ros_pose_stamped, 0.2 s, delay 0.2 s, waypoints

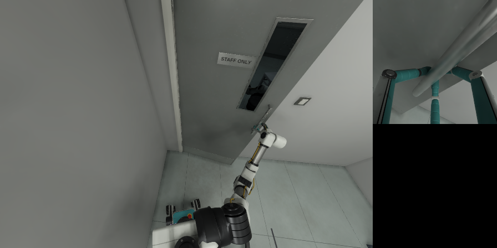R 602 -735 1028, 80 -21 -56, -25 -97 1, 9, tips 0 -12 200, 8 5 200, -10 7 200. Base. Head -10 52. Camera 69 -24 1903, 60 -10 -79, -17 -99 -1
pose: {position: {x: 0.6019, y: -0.7350, z: 1.0276}, orientation: {x: 0.876, y: -0.110, z: 0.466, w: 0.063}}
gripper: {position: 0.0094}
thumb: {thumb_x: 0.0000, thumb_y: -0.0117, thumb_z: 0.1996}
index: {index_x: 0.0084, index_y: 0.0045, index_z: 0.1995}
middle: {middle_x: -0.0100, middle_y: 0.0066, middle_z: 0.1999}
base: {forward: 0.0000, left: 0.0000, turn_left: 0.000}
head: {pan: -0.173, tilt: 0.909}

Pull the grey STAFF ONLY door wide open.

pose: {position: {x: 0.5164, y: -0.6746, z: 1.0288}, orientation: {x: 0.876, y: -0.120, z: 0.463, w: 0.066}}
gripper: {position: 0.0000}
thumb: {thumb_x: 0.0000, thumb_y: -0.0025, thumb_z: 0.1967}
index: {index_x: 0.0083, index_y: 0.0047, index_z: 0.1993}
middle: {middle_x: -0.0080, middle_y: 0.0006, middle_z: 0.1989}
base: {forward: -0.0004, left: 0.0001, turn_left: 0.000}
head: {pan: -0.172, tilt: 0.908}
